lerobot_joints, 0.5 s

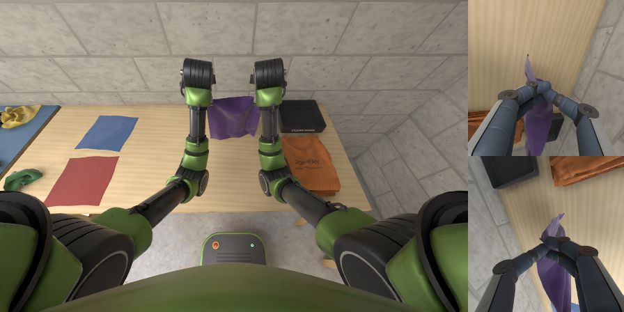R joints -16 37 113 -18 -94 -167, 660 -102 332, 31 0 -95, -94 11 -31, 0, tips 0 -5 142, 12 7 144, -12 6 144. L joints -16 37 114 -18 -94 -167, 659 108 332, 31 0 -95, 94 13 31, 0, tips 0 4 141, 12 -1 143, -12 -7 145. Torso joints 580. Base. Head 0 58. Camera 104 0 771, 53 0 -85, 0 -100 0
{"right_j1.pos": -16.0, "right_j2.pos": 37.0, "right_j3.pos": 113.5, "right_j4.pos": -17.7, "right_j5.pos": -93.9, "right_j6.pos": -167.3, "right_grip.pos": 0, "right_thumb_x.pos": 0.0, "right_thumb_y.pos": -5.2, "right_thumb_z.pos": 142.0, "right_index_x.pos": 11.5, "right_index_y.pos": 7.1, "right_index_z.pos": 144.2, "right_middle_x.pos": -11.5, "right_middle_y.pos": 6.4, "right_middle_z.pos": 144.5, "left_j1.pos": -15.6, "left_j2.pos": 36.8, "left_j3.pos": 113.8, "left_j4.pos": -18.0, "left_j5.pos": -94.2, "left_j6.pos": -167.4, "left_grip.pos": 0, "left_thumb_x.pos": 0.0, "left_thumb_y.pos": 4.3, "left_thumb_z.pos": 141.5, "left_index_x.pos": 11.5, "left_index_y.pos": -1.1, "left_index_z.pos": 142.6, "left_middle_x.pos": -11.5, "left_middle_y.pos": -7.1, "left_middle_z.pos": 144.7, "t1.pos": 580.1, "forward.pos": 0.0, "left.pos": 0.0, "turn_left.pos": 0.0, "pan.pos": 0.0, "tilt.pos": 58.0}

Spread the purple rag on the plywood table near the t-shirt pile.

{"right_j1.pos": -14.4, "right_j2.pos": 35.8, "right_j3.pos": 108.5, "right_j4.pos": -15.6, "right_j5.pos": -87.7, "right_j6.pos": -167.4, "right_grip.pos": 0, "right_thumb_x.pos": 0.0, "right_thumb_y.pos": 11.4, "right_thumb_z.pos": 132.9, "right_index_x.pos": 11.5, "right_index_y.pos": -6.7, "right_index_z.pos": 138.0, "right_middle_x.pos": -11.5, "right_middle_y.pos": -7.0, "right_middle_z.pos": 138.2, "left_j1.pos": -14.0, "left_j2.pos": 35.6, "left_j3.pos": 108.9, "left_j4.pos": -16.1, "left_j5.pos": -88.0, "left_j6.pos": -167.3, "left_grip.pos": 0, "left_thumb_x.pos": 0.0, "left_thumb_y.pos": -11.5, "left_thumb_z.pos": 132.4, "left_index_x.pos": 11.5, "left_index_y.pos": 7.6, "left_index_z.pos": 138.2, "left_middle_x.pos": -11.5, "left_middle_y.pos": 8.7, "left_middle_z.pos": 137.5, "t1.pos": 580.0, "forward.pos": 0.1, "left.pos": 0.1, "turn_left.pos": 0.0, "pan.pos": 0.0, "tilt.pos": 58.0}
